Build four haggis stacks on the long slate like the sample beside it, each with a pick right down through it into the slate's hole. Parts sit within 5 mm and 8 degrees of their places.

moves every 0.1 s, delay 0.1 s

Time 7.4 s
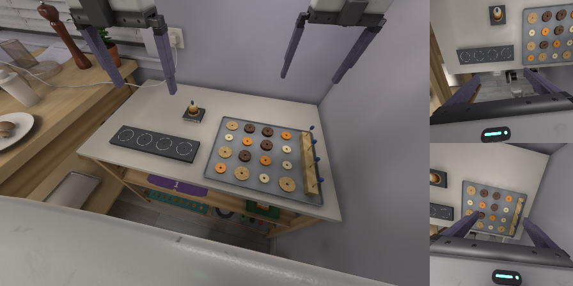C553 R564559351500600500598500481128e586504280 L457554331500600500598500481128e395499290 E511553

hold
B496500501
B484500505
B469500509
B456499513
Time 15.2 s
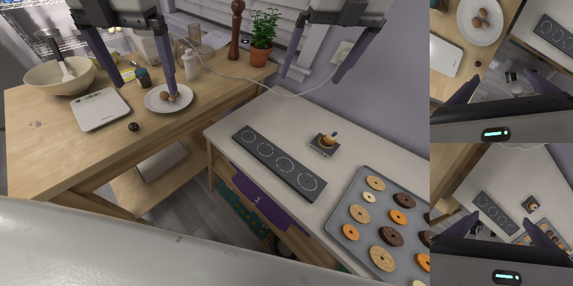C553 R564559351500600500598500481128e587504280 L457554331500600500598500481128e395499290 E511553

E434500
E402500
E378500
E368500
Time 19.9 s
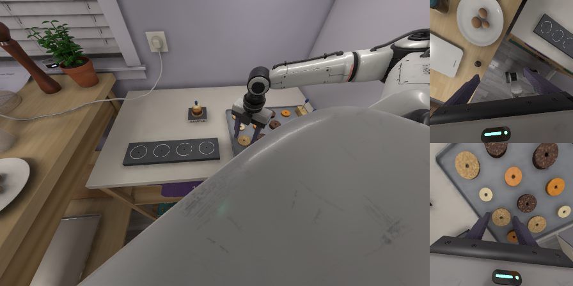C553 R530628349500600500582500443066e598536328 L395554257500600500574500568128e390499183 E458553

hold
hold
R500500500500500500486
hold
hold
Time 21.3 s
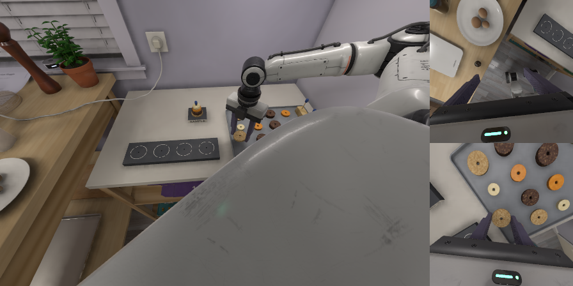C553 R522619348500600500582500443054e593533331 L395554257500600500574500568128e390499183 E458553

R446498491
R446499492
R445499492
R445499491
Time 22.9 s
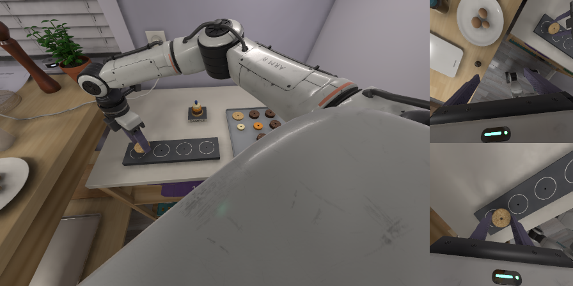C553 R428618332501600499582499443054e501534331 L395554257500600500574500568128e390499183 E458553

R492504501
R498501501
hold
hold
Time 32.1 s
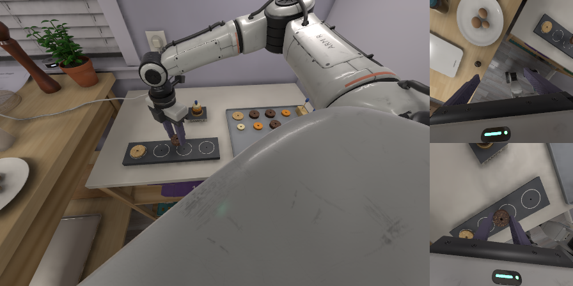C553 R460614337501600500582499443046e532526344 L395554257500600500574500568128e390499183 E458553

R448500493e451505483
R448501493e453506479
R453503494e456509477
R460504495e464509477
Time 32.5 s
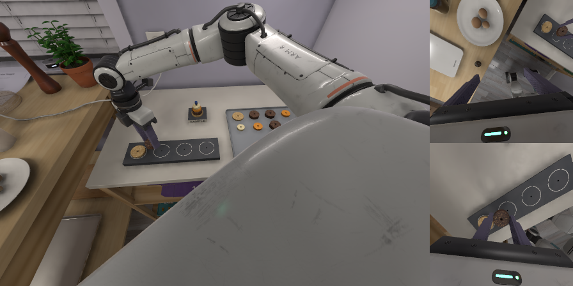C553 R437614334501600500582499443046e509530336 L395554257500600500574500568128e390499183 E458553

R472505498
R483506499
R492505500
hold
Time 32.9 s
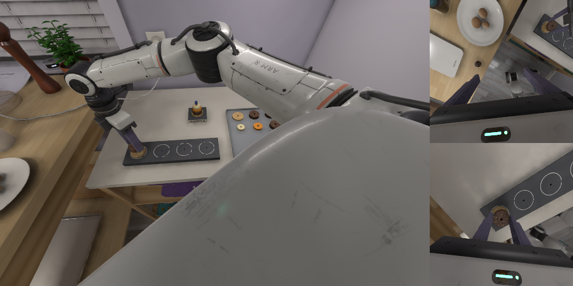C553 R424616332501600500582499443046e497534328 L395554257500600500574500568128e390499183 E458553

hold
hold
hold
R500505500
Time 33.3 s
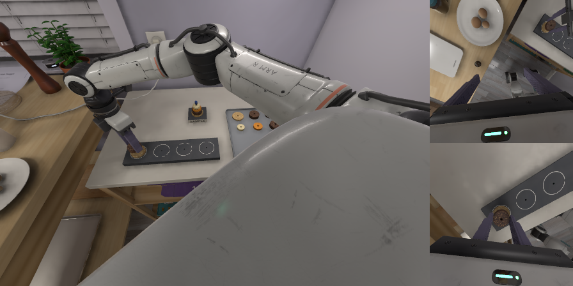C553 R423617332500600500582500443046e496534327 L395554257500600500574500568128e390499183 E458553

R500509500
R500510500
R500508501
R500505500
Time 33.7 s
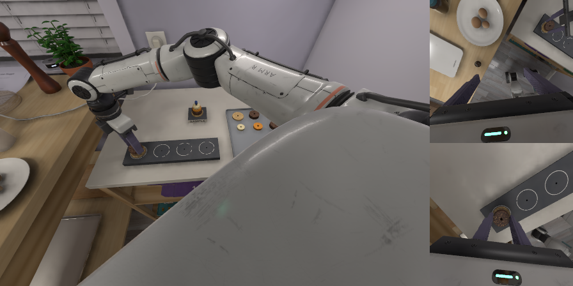C553 R423620332500600500582500443046e496536327 L395554257500600500574500568128e390499183 E458553

R500503500500500500511
hold
hold
R500500500
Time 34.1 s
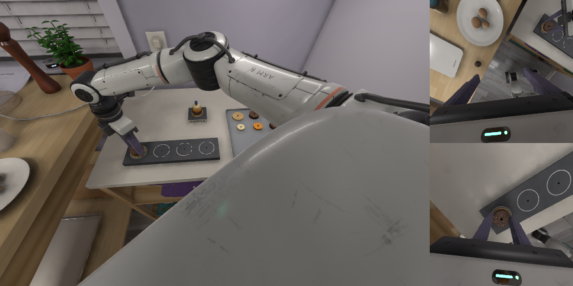C553 R423622332500600500582500443046e496537327 L395554257500600500574500568128e390499183 E458553

hold
hold
hold
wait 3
R500490500
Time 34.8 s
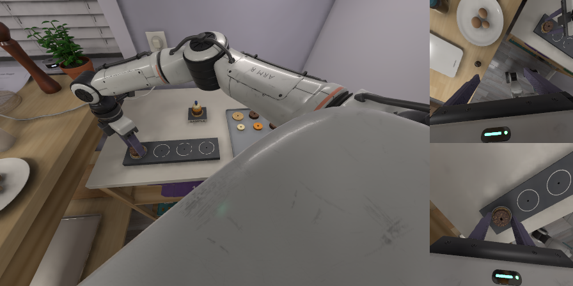C553 R423622332500600500582500443057e496537327 L395554257500600500574500568128e390499183 E458553

R503481500
R515477499
R529478499500500500495
R541486500e539481524
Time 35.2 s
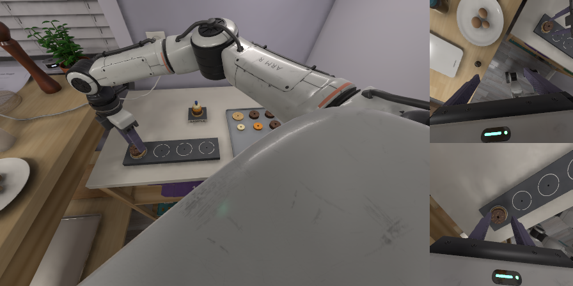C553 R428614332500600500582500443057e500533330 L395554257500600500574500568128e390499183 E458553

R548495499e544485523
R551500498e545490520
R552503499
R552504499
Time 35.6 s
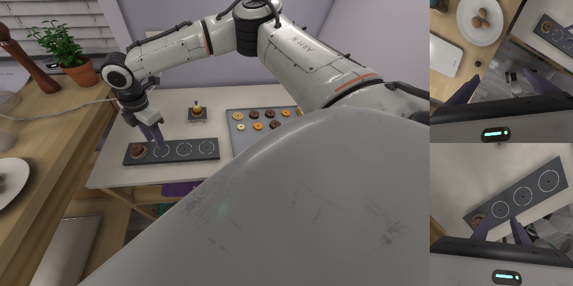C553 R448611331499600501582501443052e519525340 L395554257500600500574500568128e390499183 E458553

R551505499
R551505499
R551505499
R551504499e548500501
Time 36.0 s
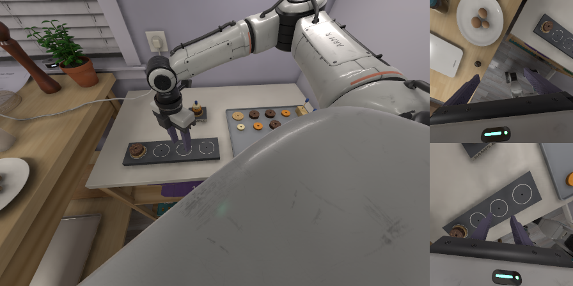C553 R471613331499600500582501443052e540525345 L395554257500600500574500568128e390499183 E458553

R551504498e547499497
R551504498
R551505499
R551504499
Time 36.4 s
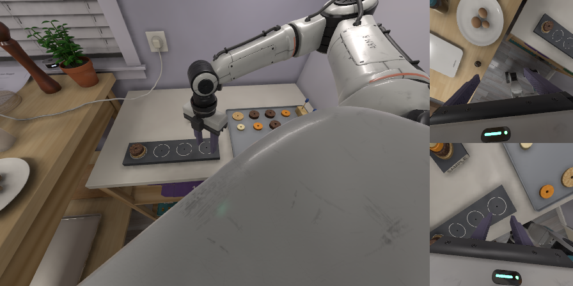C553 R494615331499600500582501443052e563526344 L395554257500600500574500568128e390499183 E458553

R551505499
R550505499
R549506499
R544507499
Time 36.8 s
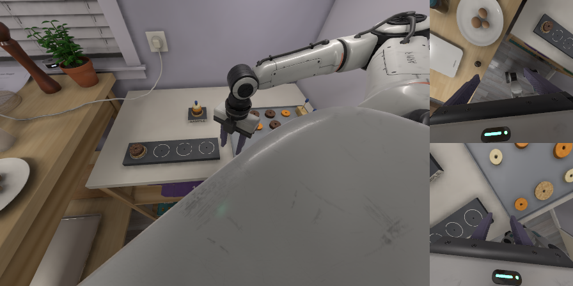C553 R516617330499600500582501443052e587532335 L395554257500600500574500568128e390499183 E458553

R536508499
R525509499
R516508499
R508505500
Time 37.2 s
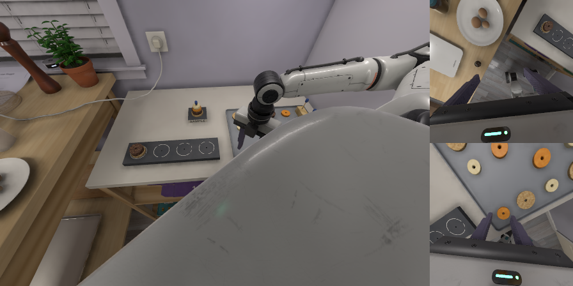C553 R530621330499600500582501443052e603538322 L395554257500600500574500568128e390499183 E458553

hold
hold
hold
hold
R500506501
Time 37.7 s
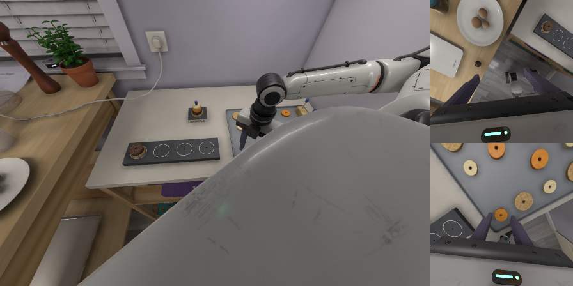C553 R532621330500600500582500443052e605538321 L395554257500600500574500568128e390499183 E458553

R500512501
R500513500
R500512500
R500509500
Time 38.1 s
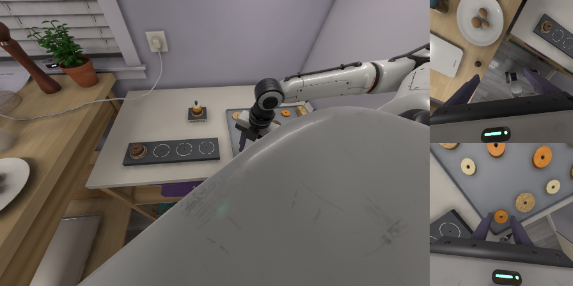C553 R532625330500600500582500443052e604538322 L395554257500600500574500568128e390499183 E458553

R500506500
R499503500
hold
hold
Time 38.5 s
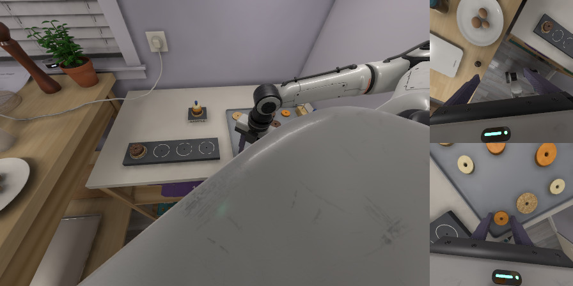C553 R531628330500600500582500443052e603538323 L395554257500600500574500568128e390499183 E458553

R500500500500500500487
hold
hold
hold
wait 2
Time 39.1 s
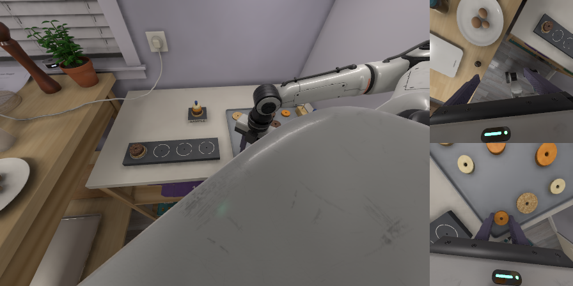C553 R531628330500600500582500443041e603538323 L395554257500600500574500568128e390499183 E458553

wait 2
R500490500
R498480500
R486475500
R472475501
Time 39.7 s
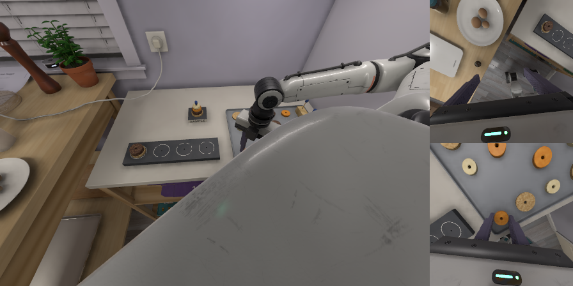C553 R530623330500600500582500443041e603538322 L395554257500600500574500568128e390499183 E458553

R459481502
R453489501
R450494500
R449495501
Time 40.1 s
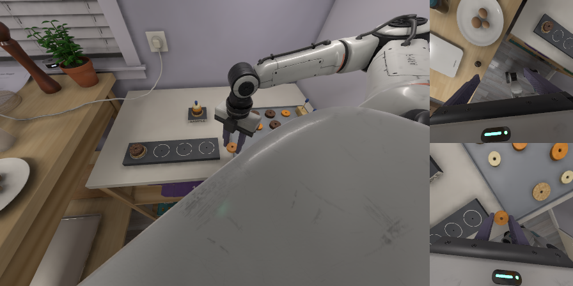C553 R512615330500600500582500443041e588533335 L395554257500600500574500568128e390499183 E458553

R449496501e446487520
R449497501
R450496501
R449496501
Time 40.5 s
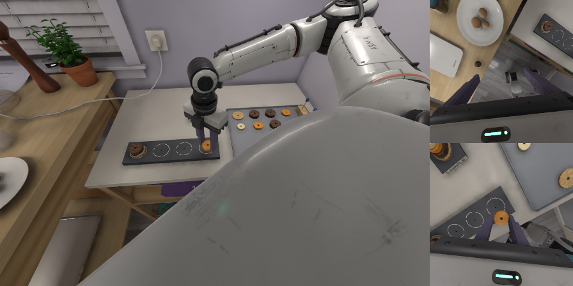C553 R489613331501600500582500443041e563527344 L395553257500600500574500568128e390499183 E458553

R449497501
R450497501
R450497501
R449497502e454499493
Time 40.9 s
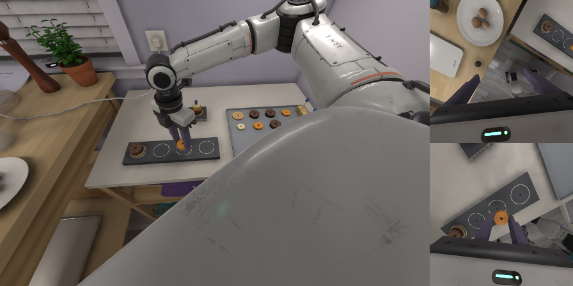C553 R467612331501600500582499443041e540526345 L395553257500600500574500568128e390499183 E458553

R449497502e455500490
R450498502e456504487
R450498501e455505483
R451499502
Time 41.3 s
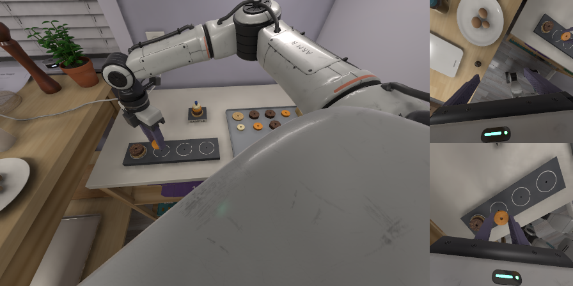C553 R444611331501600500582499443041e519528341 L395554257500600500574500568128e390499183 E458553

R456500502
R463502502
R474505502
R485506502
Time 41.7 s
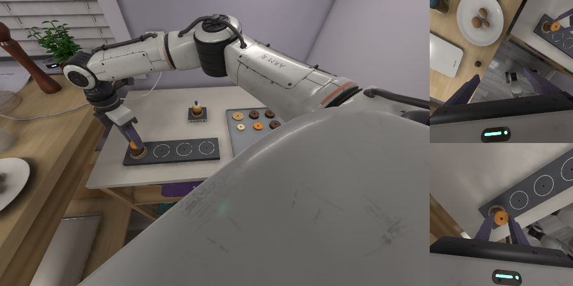C553 R426612331501600499582499443041e501532331 L395554257500600500574500568128e390499183 E458553

R493504502
hold
hold
hold
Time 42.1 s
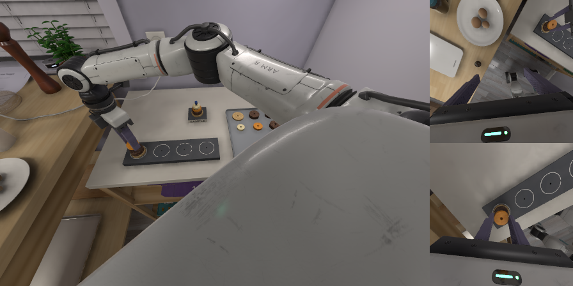C553 R423613331500600500582500443041e497534328 L395554257500600500574500568128e390499183 E458553

hold
R500505500
R500510500
R500510500
R500508500
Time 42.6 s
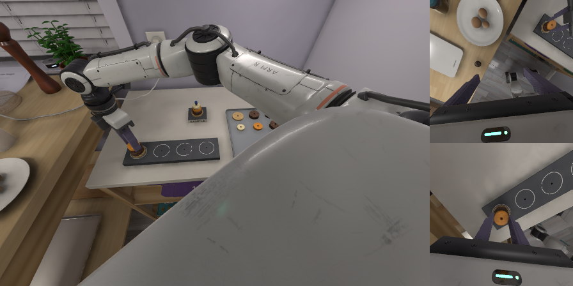C553 R423615332500600500582500443041e497535328 L395554257500600500574500568128e390499183 E458553

R500505500
R500504500500500500509
hold
hold
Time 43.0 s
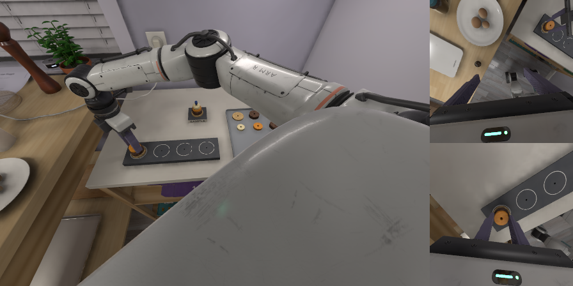C553 R423618332500600500582500443041e497536327 L395554257500600500574500568128e390499183 E458553

hold
hold
hold
R500490500
R503480501
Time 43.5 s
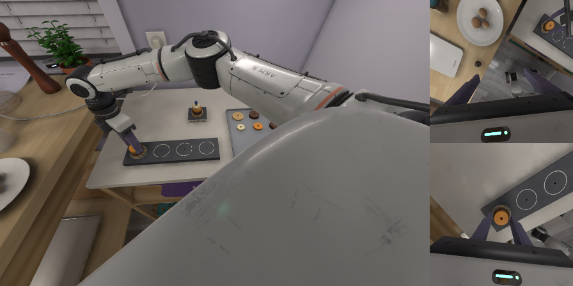C553 R423618332500600500582500443050e497536327 L395554257500600500574500568128e390499183 E458553

R517479506e517482513
R533483511500500500495
R543490515
R547497516
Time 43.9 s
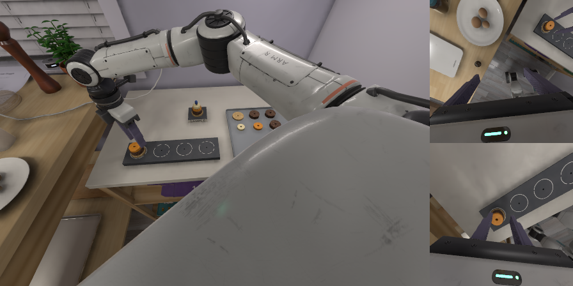C553 R430610334500600501582501443050e505529333 L395554257500600500574500568128e390499183 E458553

R549502516
R549504516e546496516
R549505517e544496512
R549505517
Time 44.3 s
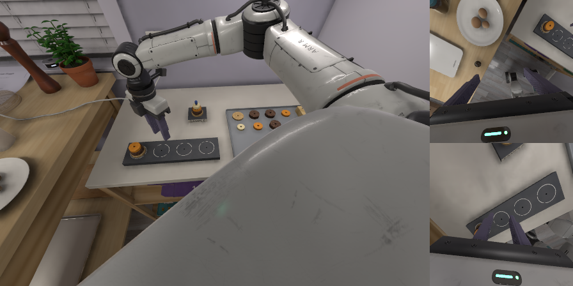C553 R452610341499600501582501443045e526527343 L395554257500600500574500568128e390499183 E458553

R549505516
R548505516
R548505516
R549505516e543503497
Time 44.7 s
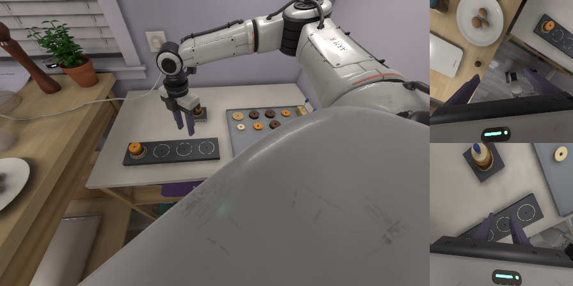C553 R473612349499600500582501443045e547528346 L395554257500600500574500568128e390499183 E458553

R549505516e542501494
R548505516
R548505517
R549506516
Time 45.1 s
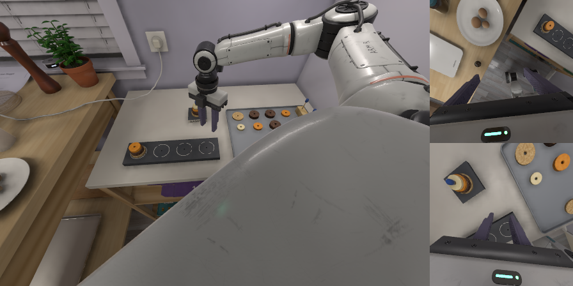C553 R495614356499600500582501443045e567529343 L395554257500600500574500568128e390499183 E458553

R548507516
R547507516
R542508514
R535509512
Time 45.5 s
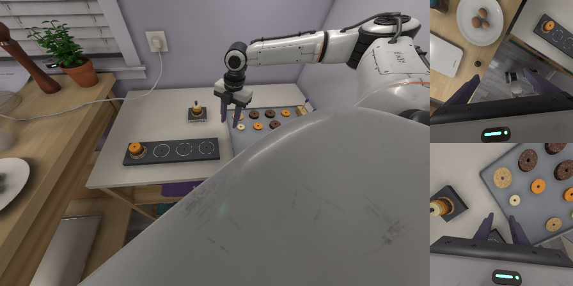C553 R516617364499600500582501443045e585533337 L395554257500600500574500568128e390499183 E458553

R524509508
R515508505
R507505503
hold
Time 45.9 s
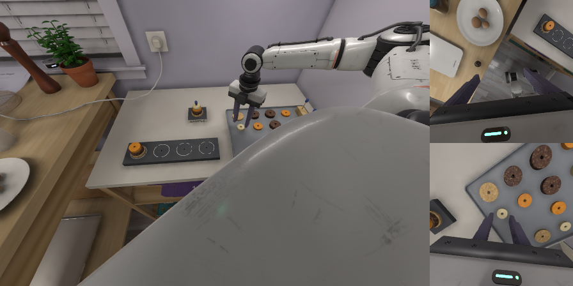C553 R528621368500600500582500443045e592535332 L395554257500600500574500568128e390499183 E458553

hold
hold
hold
R500506500
R500512500
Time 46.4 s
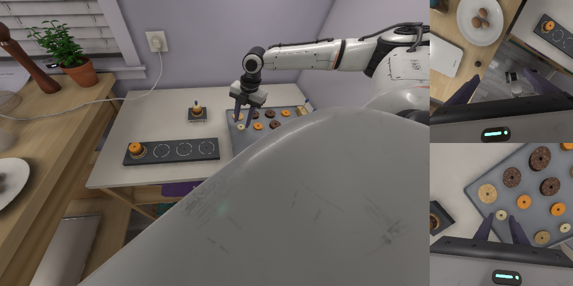C553 R528622368500600500582500443045e592535332 L395554257500600500574500568128e390499183 E458553

R500513500
R500512501
R500509500
R500506500
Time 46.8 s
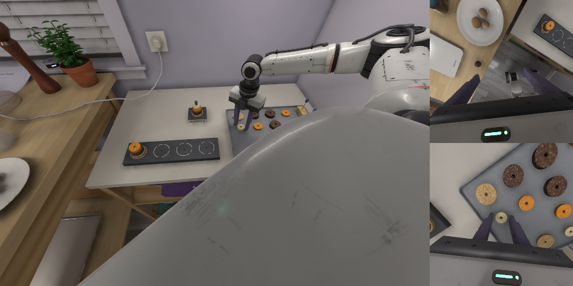C553 R528627368500600500582500443045e591536333 L395554257500600500574500568128e390499183 E458553

R500503500
hold
hold
R500500500500500500487
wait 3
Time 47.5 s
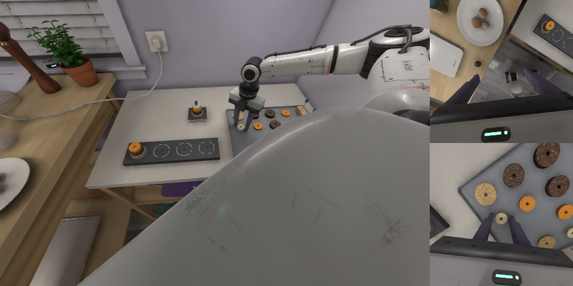C553 R528628368500600500582500443045e590536333 L395554257500600500574500568128e390499183 E458553

hold
hold
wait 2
R500490500
R498480499
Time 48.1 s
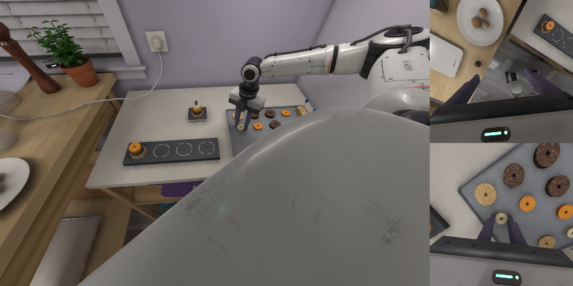C553 R528628368500600500582500443034e590536333 L395554257500600500574500568128e390499183 E458553

R486474495e496492503 Le500500499
R472475491
R461480487
R454487484
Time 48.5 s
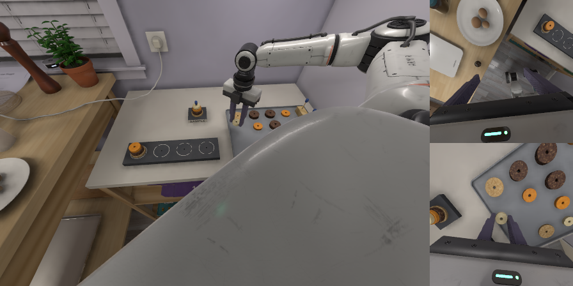C553 R520617365500600501582501443034e588533335 L395554257500600500574500568128e390499183 E458553

R452492484
R451494484e460492516
R451495483e457492514
R451495484e457492511
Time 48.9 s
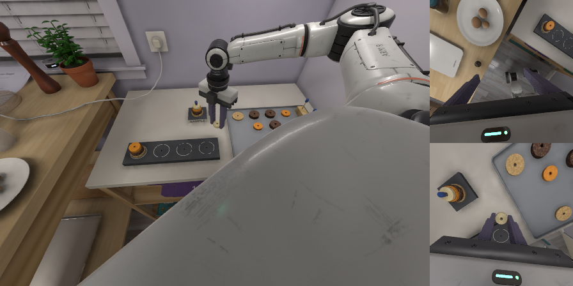C553 R498613358500600500582500443034e572530342 L395554257500600500574500568128e390499183 E458553

R451496484
R451496484
R451495483
R451495483
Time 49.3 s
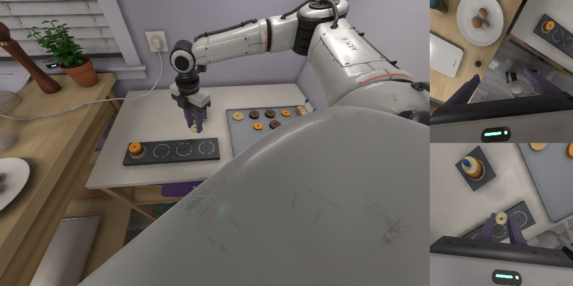C553 R476612350501600500582500443034e552528346 L395554257500600500574500568128e390499183 E458553

R451495483e453496496
R451496484
R451495485
R452496484
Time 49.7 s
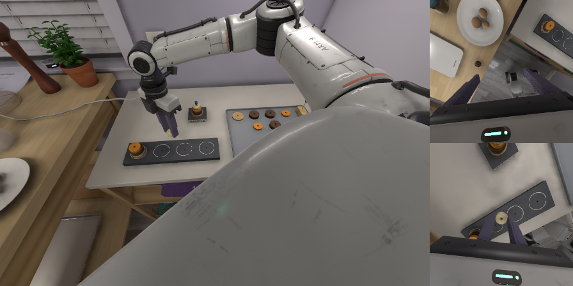C553 R454610343501600500582499443034e530527344 L395554257500600500574500568128e390499183 E458553

R451496484
R452498483e454502479
R457499485
R464501489
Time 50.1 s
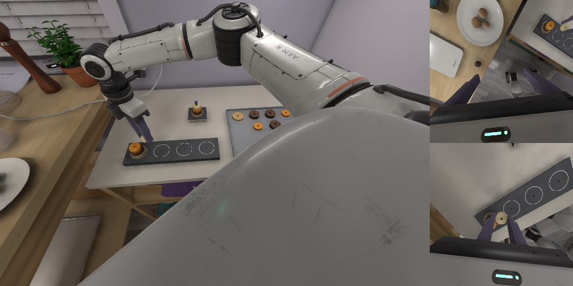C553 R433608335501600500582499443034e509529336 L395554257500600500574500568128e390499183 E458553

R474504492
R484506495
R492503498
R498501500
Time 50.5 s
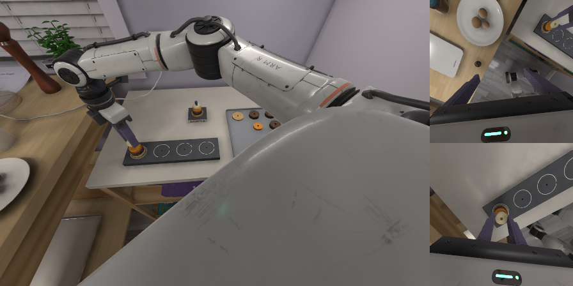C553 R423610332501600500582500443034e498531328 L395554257500600500574500568128e390499183 E458553

hold
hold
R500500500
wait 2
R500505500
